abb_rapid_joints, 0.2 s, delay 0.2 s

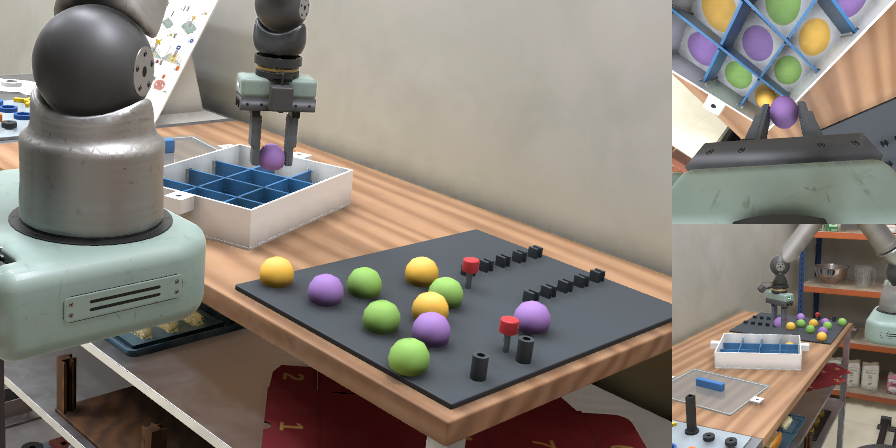R joints -34 35 -7 109 7 37 -40, 467 237 120, -1 0 -100, 90 -44 0, 39. Torso joints 589. Base. Camera -456 -892 499, 65 69 -31, 74 -66 8
MoveAbsJ [-34.5,34.6,-6.9,109.1,6.6,36.9,-40.2], vmax, fine, tool0;
g_MoveTo 39.2;
Set_torso [588.7];
Set_base [0.0,0.0,0.0];

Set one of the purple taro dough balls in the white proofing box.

MoveAbsJ [-43.1,41.6,-7.9,99.3,8.1,39.5,-32.9], vmax, fine, tool0;
g_MoveTo 38.0;
Set_base [0.0,0.1,0.0];
